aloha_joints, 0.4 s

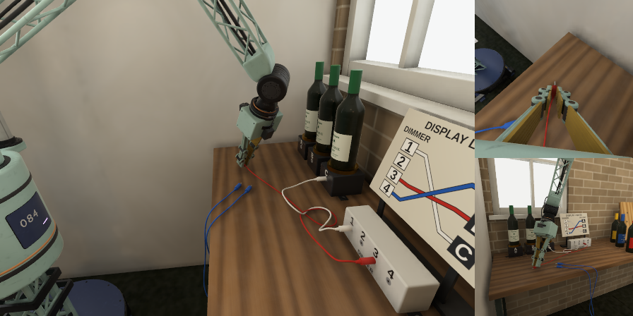R joints -7 54 93 -148 -51 -142, 784 226 45, -26 38 -89, 83 56 0, 12. Torso joints 144. Camera 724 -607 466, 4 90 -44, 100 -7 -6
[-0.115, 0.946, 1.621, -2.587, -0.889, -2.470, 0.07, 0.144]

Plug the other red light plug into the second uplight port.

[-0.089, 0.893, 1.661, -2.495, -0.843, -2.223, 0.00, 0.144]
